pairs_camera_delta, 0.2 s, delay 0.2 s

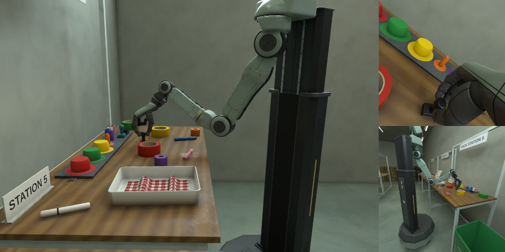R -237 36 1406, -1 98 22, -100 -1 0, 21, tips 19 36 149, 31 76 150, 8 76 150, -14 49 79. Base. Camera 1246, 1 -98 -22

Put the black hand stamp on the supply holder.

position x=+0 y=+0 z=+0 grip=-17 thumb thumb_x=+1 thumb_y=+17 thumb_z=-5 index index_x=-1 index_y=-9 index_z=-3 middle middle_x=-1 middle_y=-9 middle_z=-3 ring ring_x=+0 ring_y=+0 ring_z=-5
